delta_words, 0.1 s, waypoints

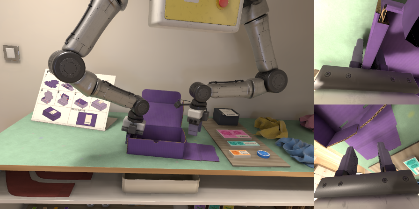R 190 363 850, 0 100 0, 46 0 89, 43. L -88 441 868, -16 99 1, 98 16 -6, 17. Base. Camera 466, 2 29 96, 100 -7 0

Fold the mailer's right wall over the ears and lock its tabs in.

R right 44 down 4 near 3 cw 20 close 2 L down 3 cw 1 tipleft 1 close 3 B500500500
